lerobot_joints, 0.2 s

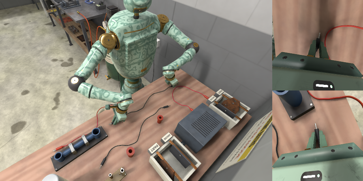R joints 53 67 -69 111 100 -125 12, 364 -429 15, -11 -41 -91, -96 26 0, 13. L joints 74 19 -96 106 115 -137 41, 376 117 15, 7 41 -91, 99 -17 0, 13. Torso joints 401. Base. Camera 798 -599 842, -51 41 -76, 62 78 0
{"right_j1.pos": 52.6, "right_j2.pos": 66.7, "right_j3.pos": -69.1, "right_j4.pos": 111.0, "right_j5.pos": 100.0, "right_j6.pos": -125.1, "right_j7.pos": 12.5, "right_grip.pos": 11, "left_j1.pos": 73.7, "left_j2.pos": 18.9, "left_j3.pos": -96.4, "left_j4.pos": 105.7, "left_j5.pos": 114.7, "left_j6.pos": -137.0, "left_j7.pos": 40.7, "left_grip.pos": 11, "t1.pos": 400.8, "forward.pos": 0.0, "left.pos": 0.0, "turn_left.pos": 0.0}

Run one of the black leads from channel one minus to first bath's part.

{"right_j1.pos": 55.3, "right_j2.pos": 67.8, "right_j3.pos": -69.3, "right_j4.pos": 113.4, "right_j5.pos": 104.4, "right_j6.pos": -128.9, "right_j7.pos": 14.6, "right_grip.pos": 0, "left_j1.pos": 77.0, "left_j2.pos": 19.5, "left_j3.pos": -97.1, "left_j4.pos": 107.8, "left_j5.pos": 117.9, "left_j6.pos": -137.3, "left_j7.pos": 41.7, "left_grip.pos": 0, "t1.pos": 400.7, "forward.pos": 0.0, "left.pos": 0.0, "turn_left.pos": 0.0}
